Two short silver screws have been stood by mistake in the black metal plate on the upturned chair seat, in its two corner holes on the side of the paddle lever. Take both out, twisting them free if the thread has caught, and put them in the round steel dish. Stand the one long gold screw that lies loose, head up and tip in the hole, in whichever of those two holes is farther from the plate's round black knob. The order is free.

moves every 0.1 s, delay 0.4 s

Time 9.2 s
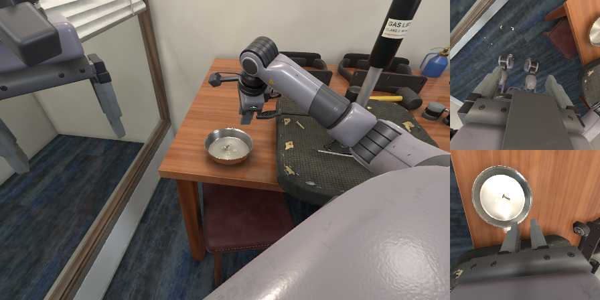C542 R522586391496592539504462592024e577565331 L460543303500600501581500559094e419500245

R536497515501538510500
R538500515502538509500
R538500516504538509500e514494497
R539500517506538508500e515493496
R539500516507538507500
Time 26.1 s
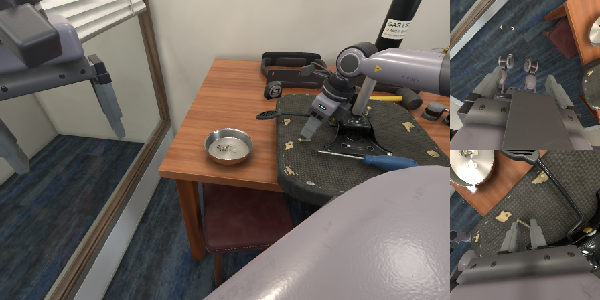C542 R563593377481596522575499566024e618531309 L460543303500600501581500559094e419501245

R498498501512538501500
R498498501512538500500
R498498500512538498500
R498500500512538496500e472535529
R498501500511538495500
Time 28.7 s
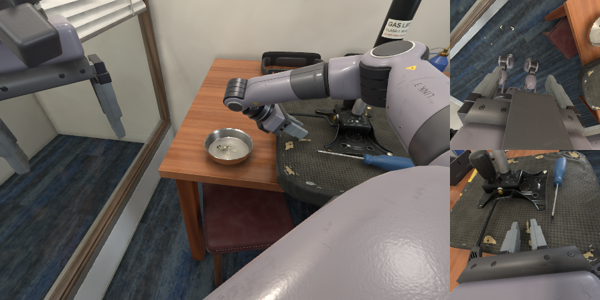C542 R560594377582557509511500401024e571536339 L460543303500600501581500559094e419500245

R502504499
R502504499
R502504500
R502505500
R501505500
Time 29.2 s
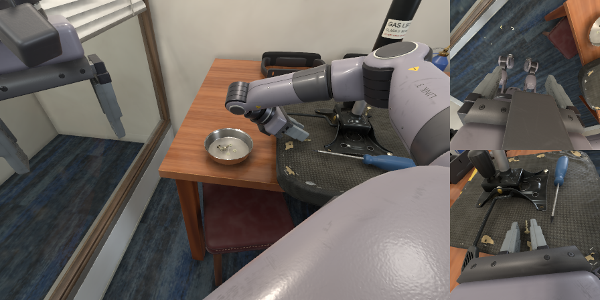C542 R561595376581557511513500401024e573537338 L460543303500600501581500559094e419500245

R501505500
R500505500
R500506500
hold
hold
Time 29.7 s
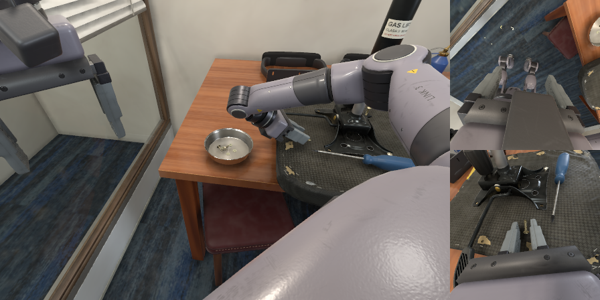C542 R561598376581557511513500401024e573538338 L460543303500600501581500559094e419500245

R500500500
hold
hold
hold
hold
hold
R500500500500500500476
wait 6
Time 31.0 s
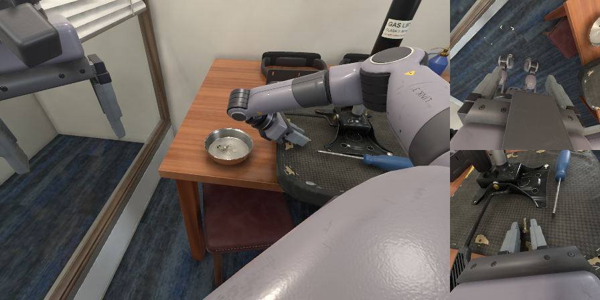C542 R561599376581557511513500401024e573538338 L460543303500600501581500559094e419500245

hold
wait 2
R501491500
R502482500500500502500e508488499
R503482499499502512500e519482495
R506487497497505522500e533484490
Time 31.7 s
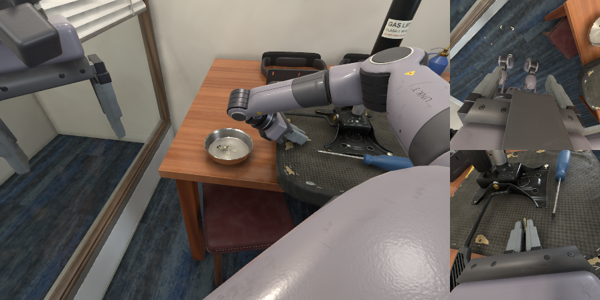C542 R561599376581557511513500401011e573538338 L460543303500600501581500559094e419500245

R511489495496506530500
R514489494497507534500
R515492493498507536500
R514496493499507536500
R514499492500507536500
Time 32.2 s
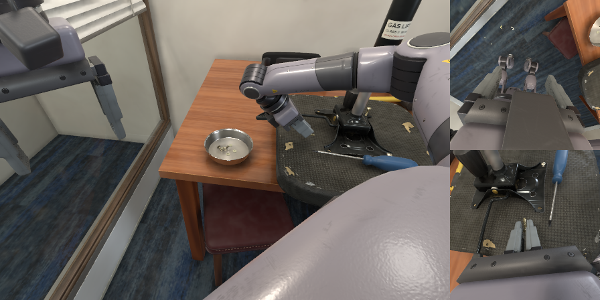C542 R563592375566575506508500400011e581532336 L460543303500600501581500559094e419500245

R516500492501507536500
R516501492502507535500
R514501493502506534500
R512502493502505529500
R510503494502505523500
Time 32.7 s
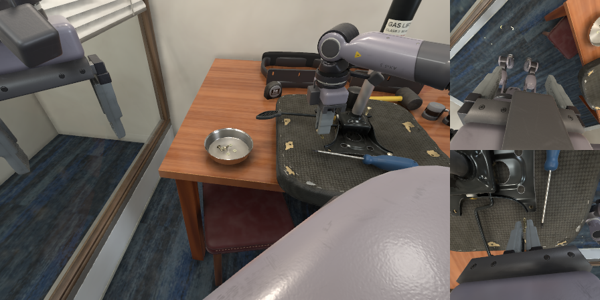C542 R571589370497600500494500400011e615535313 L460543303500600501581500559094e419501245

R507507496502503513500e508509482
R505511497
R502508498
hold
hold
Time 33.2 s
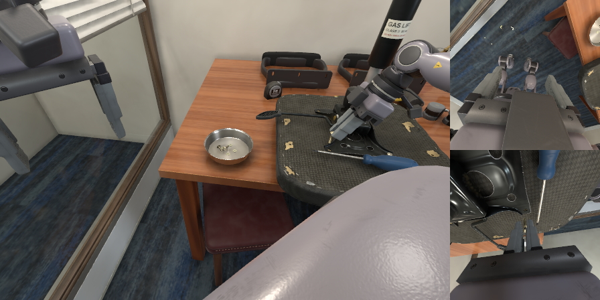C542 R577590367452587507484500401011e625541296 L460543303500600501581500559094e419501245

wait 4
R499501500
R498502500
R498503500
R498503500
R498503499
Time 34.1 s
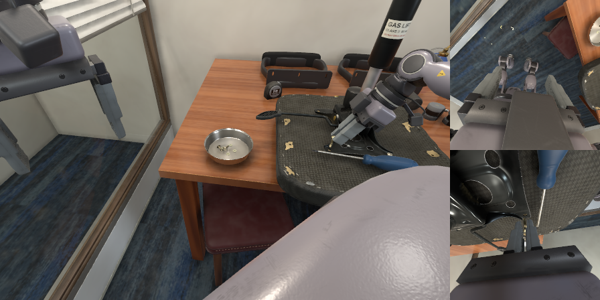C542 R577592367452587507484500401011e626541295 L460543303500600501581500559094e419501245

R499504499
R501504500
R501504501
R500504500
R500500500
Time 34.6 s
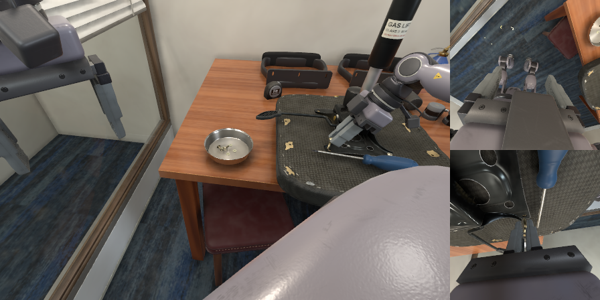C542 R576594367452587507485500401011e626541296 L460543303500600501581500559094e419501245

hold
hold
hold
hold
hold
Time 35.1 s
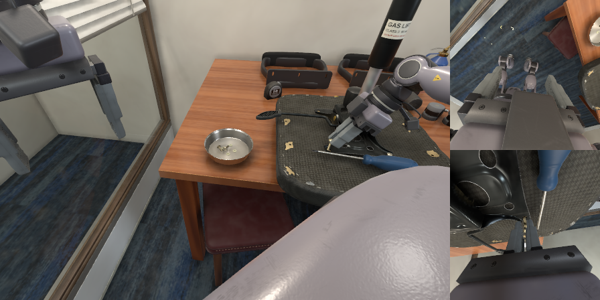C542 R577595367452587507484500401011e626541296 L460543303500600501581500559094e419500245

hold
R501500500
R502500500
R502501499
R502501499
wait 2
R501501500
hold
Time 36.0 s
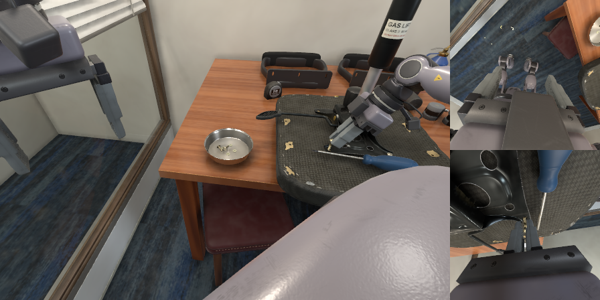C542 R577595366452587508484500401011e626541295 L460543303500600501581500559094e419501245

R501501500
R501500500
hold
R501500500
hold
R500501500
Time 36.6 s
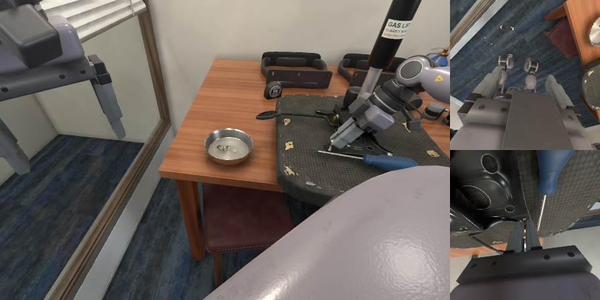C542 R578595366452587507484500401011e626541295 L460543303500600501581500559094e419501245

R499501500
hold
R499500500
hold
hold
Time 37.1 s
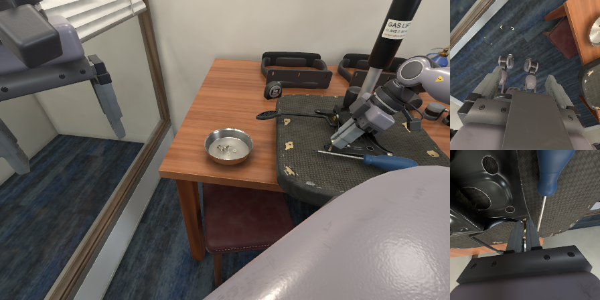C542 R578595366452587507484500401011e626541295 L460543303500600501581500559094e419501245

R500501500
R500502500
R500503500
R500503500
R500503500
hold
R500500500
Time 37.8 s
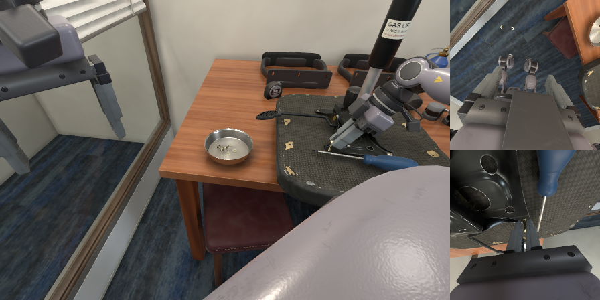C542 R578596366452587507484500401011e626541295 L460543303500600501581500559094e419501245

hold
hold
hold
hold
hold
R500500501500500500510
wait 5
